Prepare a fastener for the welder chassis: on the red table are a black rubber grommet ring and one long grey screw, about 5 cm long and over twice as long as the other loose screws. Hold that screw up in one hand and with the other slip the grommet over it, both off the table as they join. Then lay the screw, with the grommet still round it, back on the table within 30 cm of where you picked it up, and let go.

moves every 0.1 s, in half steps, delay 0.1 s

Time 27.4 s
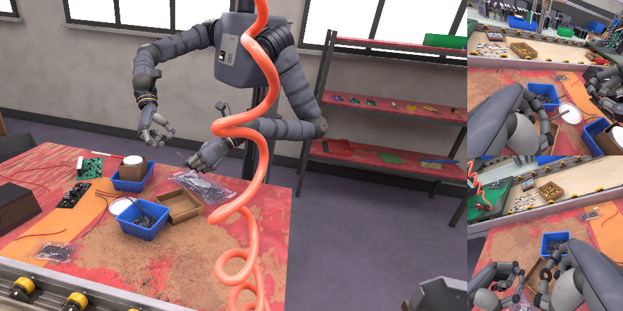C527 R459585441574565481454527415008t517531606i517565607m506544569r490541561l479540555e417539549 L472598437423561519524500597000t517462606i519448608m506455564r490458558l479459552e584582490

L484486504
L496496501
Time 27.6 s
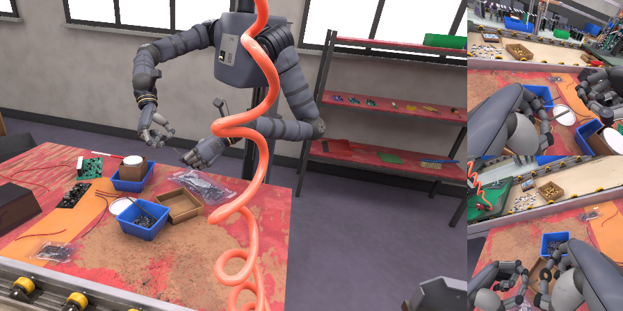C527 R459585441574565481454527415008t517531606i517565607m506544569r490541561l479540555e417539549 L470597438423561519524500597000t517462606i519448608m506455564r490458558l479459552e583583490

hold
hold
R511508500 L500500500
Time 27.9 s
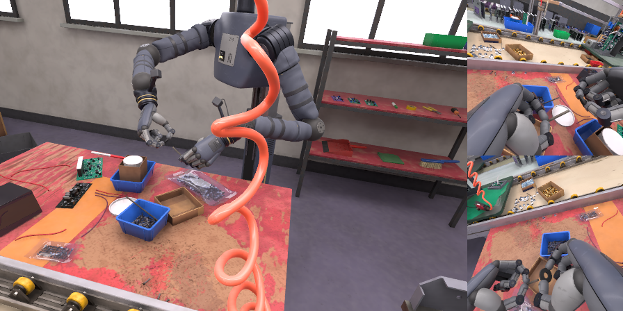C527 R459585441574565481454527415008t517531606i517565607m506544569r490541561l479540555e417539549 L470597438423561519524500597000t517462606i519448608m506455564r490458558l479459552e583583490

R518516499
R523518498
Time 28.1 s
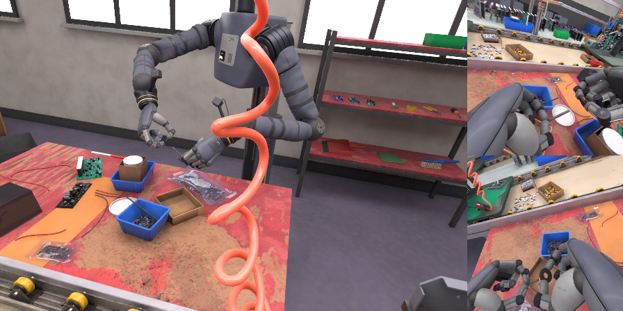C527 R461587441574565481454527415008t517531606i517565607m506544569r490541561l479540555e418540549 L470597438423561519524500597000t517462606i519448608m506455564r490458558l479459552e583583490

R517516497
R514512497
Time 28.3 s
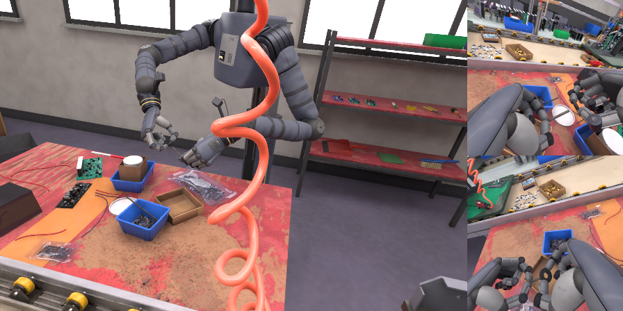C527 R463589440574565481455527415008t517531606i517565607m506544569r490541561l479540555e419541548 L470597438423561519524500597000t517462606i519448608m506455564r490458558l479459552e583583490

R514510497
R516514496
